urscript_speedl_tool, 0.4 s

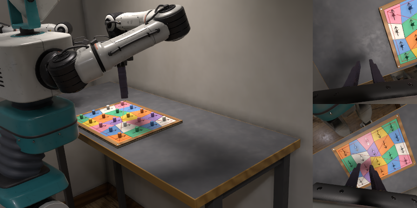R -148 382 1258, 0 100 1, -6 -1 100, 32. L -405 424 1546, 1 100 0, 43 0 -90, 32. Base. Camera 515, -3 33 95, 100 8 0

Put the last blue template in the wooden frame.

speedl(in_tool([-0.177, -0.185, -0.074, 0.01, 0.01, -0.30]), a=5) # right
rq_move(192) # right
speedl(in_tool([0.000, 0.000, 0.000, 0.00, 0.00, 0.00]), a=5) # left
rq_move(190) # left
set_base([0.000, 0.000, 0.000])
